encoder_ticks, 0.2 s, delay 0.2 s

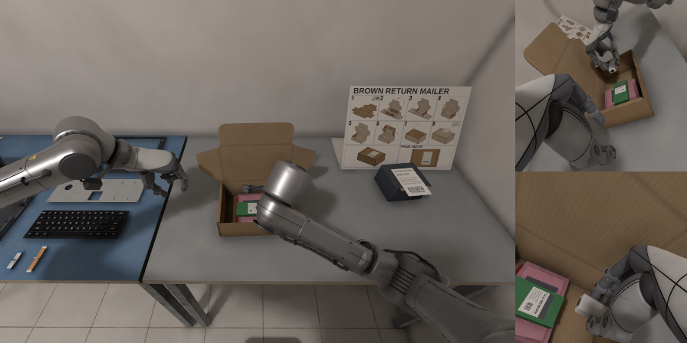R joints 30 19 -52 118 -1 -104 67, 561 -59 95, 4 -1 -100, 99 -13 4, 19, tips 14 26 134, 26 61 135, 7 62 135, -11 47 60. L joints 31 70 -35 130 84 -55 -12, 519 223 173, 3 -8 -100, -37 93 -9, 19, tips 14 -26 134, 17 -76 136, 7 -47 80, -11 -44 71. Torso joints 760. Base. Head 0 47. Camera 135 3 659, 68 0 -73, 0 -100 0
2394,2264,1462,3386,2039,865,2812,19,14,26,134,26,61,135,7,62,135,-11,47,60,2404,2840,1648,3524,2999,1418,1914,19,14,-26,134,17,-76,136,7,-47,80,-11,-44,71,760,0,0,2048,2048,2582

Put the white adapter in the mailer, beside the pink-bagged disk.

2347,2277,1426,3319,2001,973,2843,5,15,38,132,24,54,133,7,57,133,-11,46,60,2403,2840,1648,3523,3000,1419,1912,20,14,-26,134,16,-76,135,7,-47,80,-11,-44,71,761,0,0,2048,2047,2582
